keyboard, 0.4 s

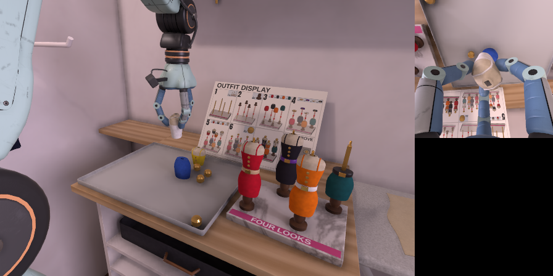R -74 181 599, -1 100 1, -47 -1 88, 35, tips 0 -23 146, 24 13 146, -22 13 146. Base. Camera 385, 1 36 93, 100 -3 0

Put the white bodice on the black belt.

> d86 r23 s26 e32 x15
